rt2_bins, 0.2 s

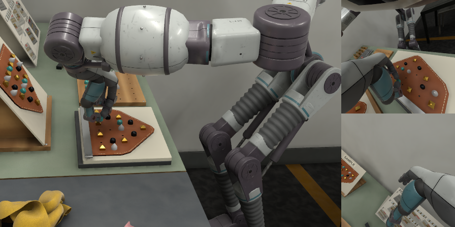R 773 -186 1201, 0 0 -100, 100 0 0, 119, tips 21 -14 152, 30 130 154, 6 130 155. L 720 316 830, 3 2 -100, 73 68 4, 0, tips 23 -43 134, 27 -70 136, 9 -55 79. Camera 1036 1355 1357, -40 -81 -42, -91 41 8

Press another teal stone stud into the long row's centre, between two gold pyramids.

0 128 128 128 128 128 128 0 128 128 128 128 128 128 128 128 128 128 129 125 128 128 128 254 128 128 128 128 128 128 128 128 128
